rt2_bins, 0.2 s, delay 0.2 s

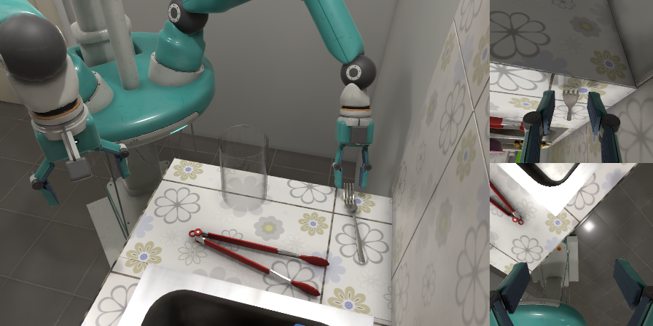R 590 -204 237, 0 0 -100, 0 -100 0, 96. L 658 297 37, 44 -28 -85, 53 85 0, 40. Camera 1067 -202 694, -62 35 -70, 50 87 -1

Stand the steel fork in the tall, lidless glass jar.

0 128 128 128 128 128 128 0 128 128 124 128 128 128 148
